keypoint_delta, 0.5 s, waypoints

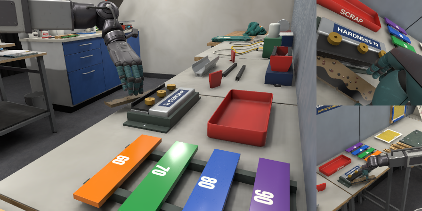R -83 204 713, 0 100 0, 56 0 -83, 60, tips 15 10 122, 21 85 123, 4 85 123, -12 86 120, -28 86 105. Base. Camera 262, -1 35 94, 100 4 0

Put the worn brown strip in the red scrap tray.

R501525498497501503507500499t500499500i500500500m500500500r500500500l500501500 B500500500
